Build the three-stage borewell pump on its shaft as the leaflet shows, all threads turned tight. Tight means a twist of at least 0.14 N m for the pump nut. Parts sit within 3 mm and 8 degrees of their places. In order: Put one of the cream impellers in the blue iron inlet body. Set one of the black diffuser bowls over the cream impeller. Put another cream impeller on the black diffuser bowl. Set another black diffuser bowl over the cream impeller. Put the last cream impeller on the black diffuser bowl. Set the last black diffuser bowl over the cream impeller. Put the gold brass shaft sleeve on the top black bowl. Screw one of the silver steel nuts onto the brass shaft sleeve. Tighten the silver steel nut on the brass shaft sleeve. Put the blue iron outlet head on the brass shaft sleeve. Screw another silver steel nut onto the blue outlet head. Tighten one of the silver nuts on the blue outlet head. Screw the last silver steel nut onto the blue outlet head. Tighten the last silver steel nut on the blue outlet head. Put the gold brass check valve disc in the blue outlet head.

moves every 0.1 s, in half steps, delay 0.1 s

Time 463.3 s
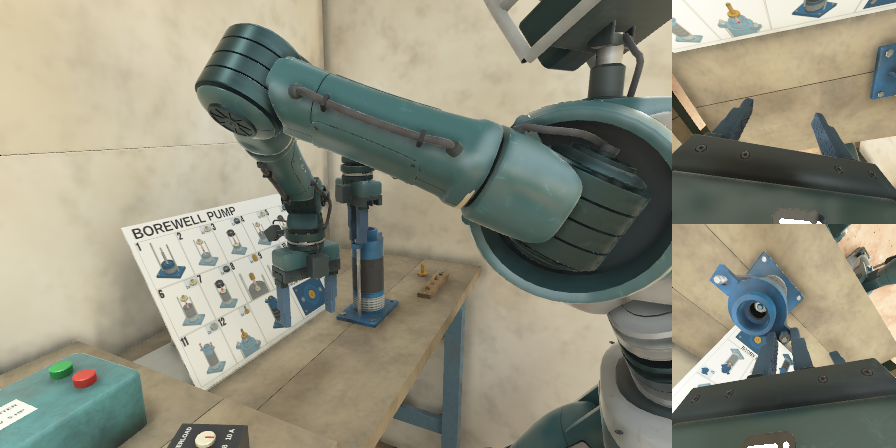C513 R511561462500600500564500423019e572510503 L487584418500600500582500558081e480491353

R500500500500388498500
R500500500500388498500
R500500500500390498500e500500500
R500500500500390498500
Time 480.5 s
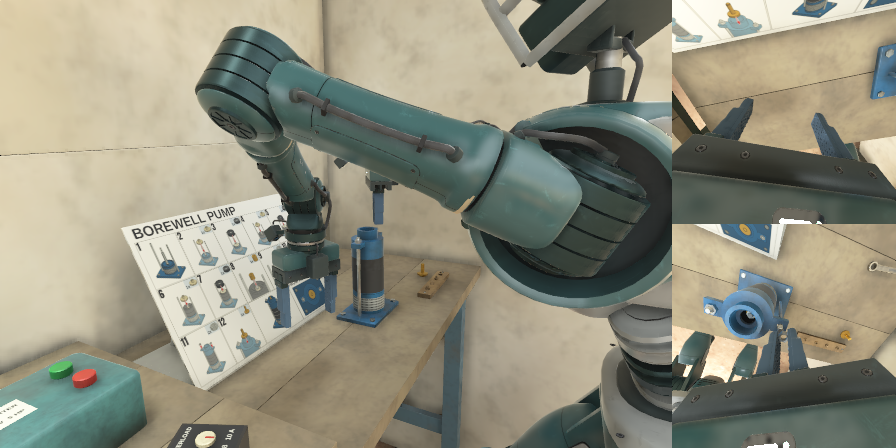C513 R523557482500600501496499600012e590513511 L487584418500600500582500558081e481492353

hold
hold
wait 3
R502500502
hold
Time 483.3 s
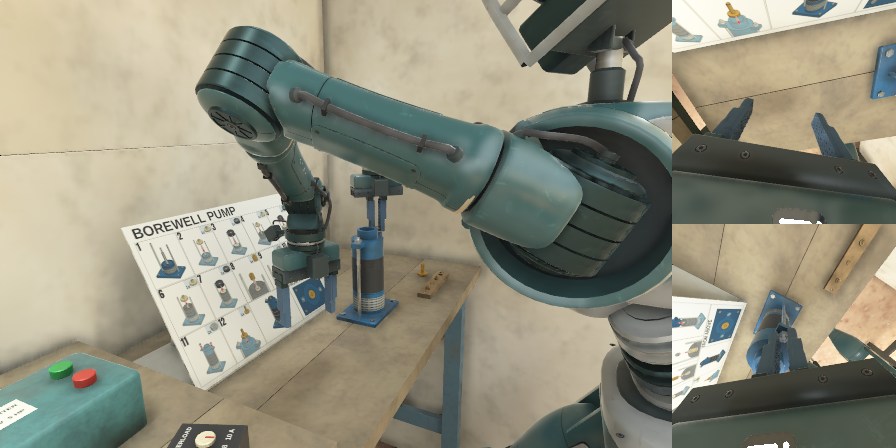C513 R523561482500600500600500506012e590514511 L487584418500600500582500558081e481492353

R502504502500610502500
R502504502500610502500
R502504502500608502500e500490498
R503504503500608502500
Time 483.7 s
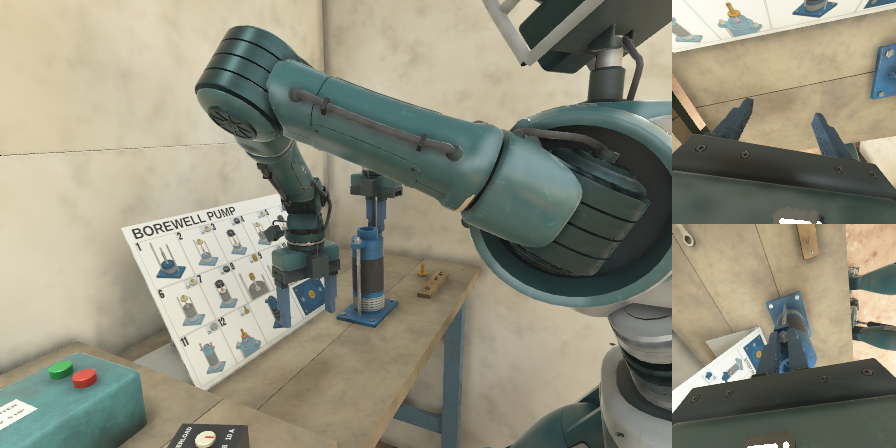C513 R523561482500600500575500434012e590513511 L487584418500600500582500558081e480492353

R503504503502608502500
R503504503502610502500
R504504501500610502500
R504504501500608502500
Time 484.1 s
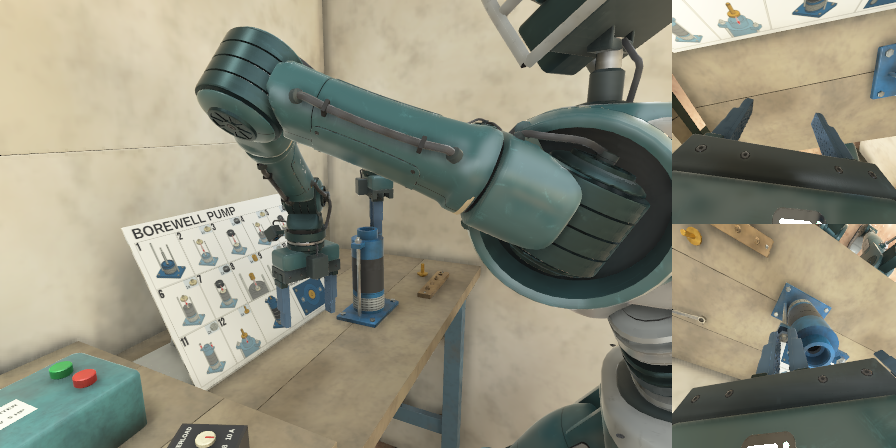C513 R523561482500600500507500400012e591512511 L487584418500600500582500558081e481492353

R504504501500608500500e498488498
R504504501500608500500
R504504501500608500500
R504504501500608502500
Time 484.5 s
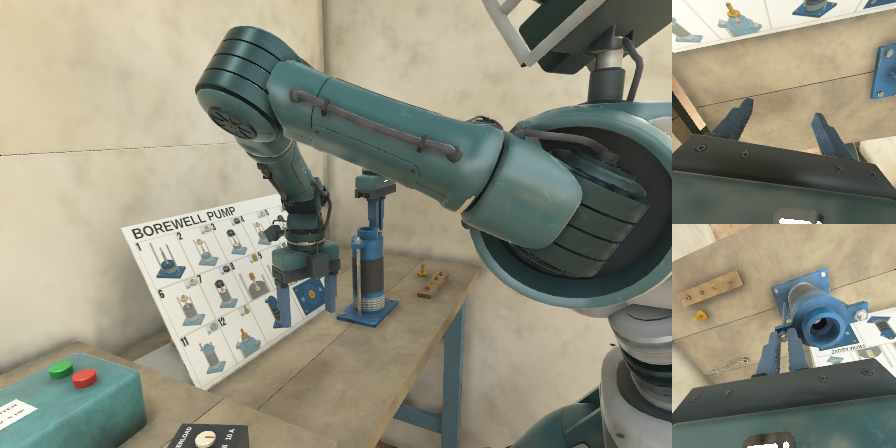C513 R523561482500600500428500430012e591510511 L487584418500600500582500558081e481492353

R504504499500610502500
R502504498500610502500
R502504498500608500500
R502504498500608502500e500490498
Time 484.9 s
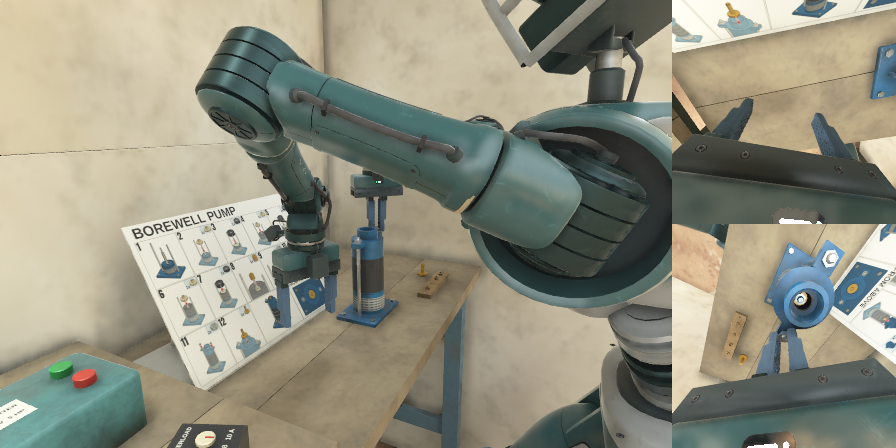C513 R523561482500600500400500492012e591510511 L487584418500600500582500558081e481492353

R502504498500608502500
R502504498500604502500
R502500498500580502500
R500496500500554502500
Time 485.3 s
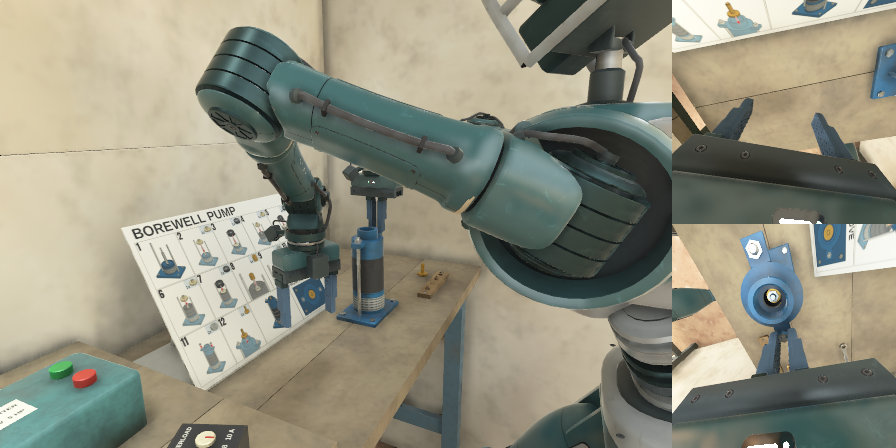C513 R523561482500600500421500561012e591508510 L487584418500600500582500558081e481492353

R500496500500528502500
hold
hold
R500496500500500500510
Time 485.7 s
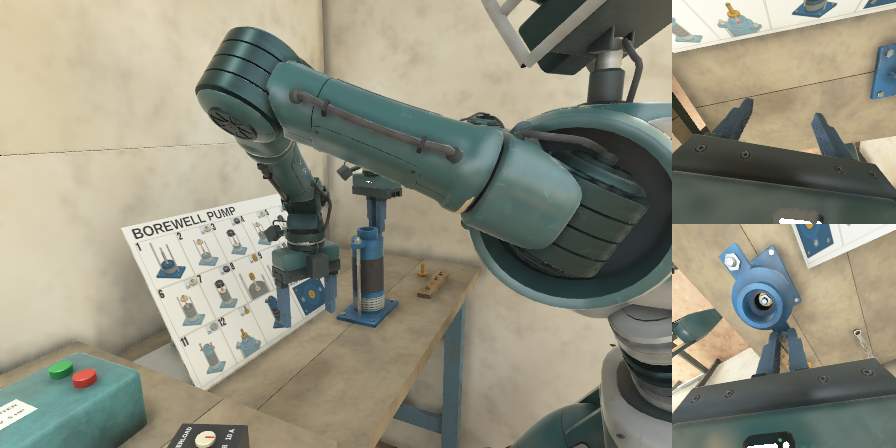C513 R523561482500600500433500574012e591508510 L487584418500600500582500558081e481492353

R500496500500500500507
hold
hold
R500500500500498500500
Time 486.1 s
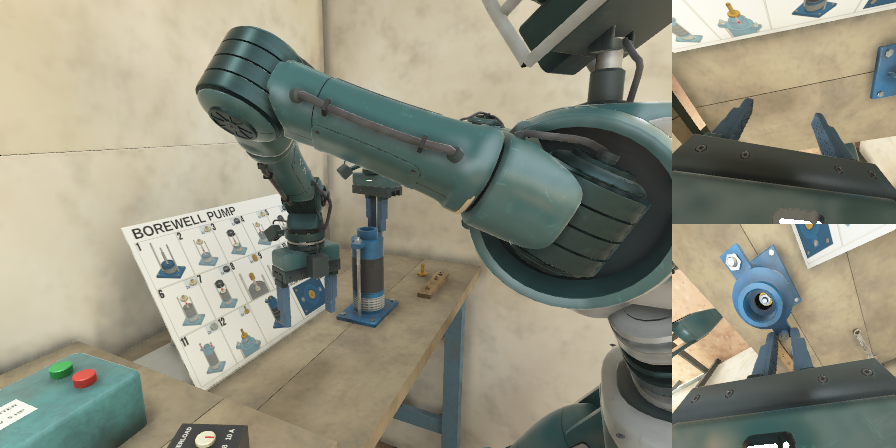C513 R523561482500600500433500574019e591507510 L487584418500600500582500558081e481492353

R500502500500488500500
R500502500500472500500
R500502500500440498500
R500502500500410498500e500500500
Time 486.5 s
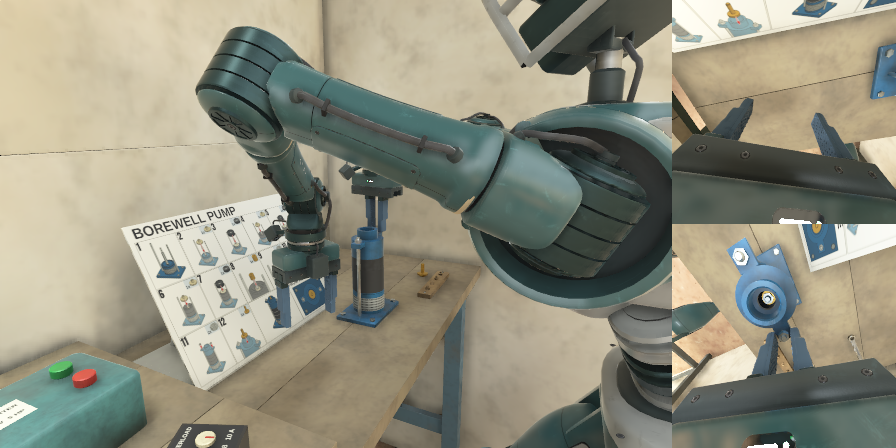C513 R523561482500600500418500557019e591508510 L487584418500600500582500558081e481492353

R500502500500394498500
R500500500500392498500
R500500500498392498500
R500500500498392498500
